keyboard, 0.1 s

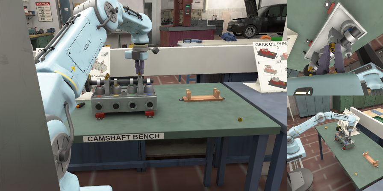R -18 217 922, -1 100 0, 80 1 -60, 12. Base. Camera 395, -1 34 94, 100 2 0

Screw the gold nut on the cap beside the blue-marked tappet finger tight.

> d1 s1 x5
